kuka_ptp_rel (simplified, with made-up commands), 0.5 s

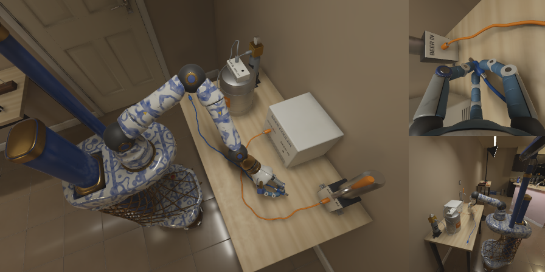R joints -13 66 -48 108 -2 -22 -124, 572 -346 889, 48 -65 -59, -40 44 -80, 13, tips 0 -13 145, 15 5 146, -14 5 146. Torso joints 586. Base. Camera 297 -464 1760, 7 49 -87, 93 -34 -11

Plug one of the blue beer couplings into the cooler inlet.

PTP_REL {A1 2.81, A2 -12.89, A3 4.13, A4 13.54, A5 -25.33, A6 -23.60, A7 -8.04}
GRIP(0.0)
SET_index({index_x -1.3, index_y -0.3, index_z -0.7})
